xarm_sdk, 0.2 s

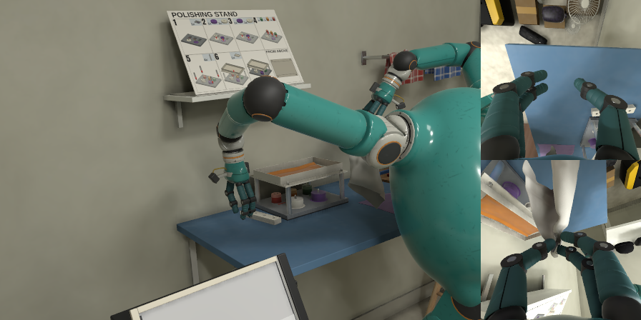R 358 -17 321, 26 55 -80, -91 42 0, 2, tips 0 -17 143, 12 8 143, -12 -3 145. L 369 454 138, 0 -6 -100, 100 0 0, 41, tips 0 30 146, 12 -29 147, -12 -28 146. Base. Camera -725 1092 558, 84 -50 -21, -52 -85 -7
right.set_servo_cartesian([358.4, -17.5, 321.0, 180.0, 37.2, -115.1])
right.set_gripper_position(13)
right.move_thumb(0.0, -16.9, 143.3)
right.move_index(11.5, 7.6, 143.4)
right.move_middle(-11.5, -3.3, 144.7)
left.set_servo_cartesian([369.4, 454.3, 138.0, -180.0, 3.6, 89.9])
left.set_gripper_position(275)
left.move_thumb(0.0, 29.6, 145.8)
left.move_index(11.5, -28.6, 146.6)
left.move_middle(-11.5, -28.2, 146.5)
base.move(0.0, 0.0, 0.0)

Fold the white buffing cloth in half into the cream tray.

right.set_servo_cartesian([359.3, -11.9, 312.4, 179.9, 37.2, -115.1])
right.set_gripper_position(0)
right.move_thumb(0.0, -10.6, 140.8)
right.move_index(11.5, 7.6, 143.0)
right.move_middle(-11.5, -9.2, 141.8)
left.set_servo_cartesian([369.4, 454.2, 137.9, -179.9, 3.6, 89.9])
left.set_gripper_position(276)
left.move_thumb(0.0, 29.7, 145.8)
left.move_index(11.5, -29.0, 146.5)
left.move_middle(-11.5, -28.6, 146.4)
